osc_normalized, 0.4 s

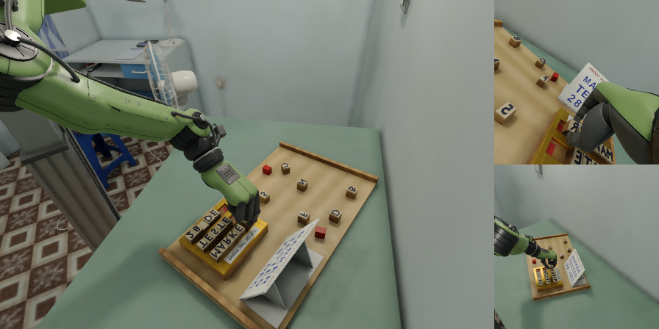R 216 -570 883, -6 -14 -99, 33 -94 11, 8, tips 16 30 124, 16 61 125, 7 45 63, -10 43 55. Base. Camera 46 -919 1361, 37 67 -64, 84 -54 -8

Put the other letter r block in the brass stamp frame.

[-0.021, -0.015, -0.019, 0.007, 0.006, -0.003, 1.00, 0.000, 0.000, 0.000, 0.000, 0.000, 0.000, 0.000, 0.000, 0.000, 0.000, 0.000, 0.000, 0.000, 0.000, 0.000]
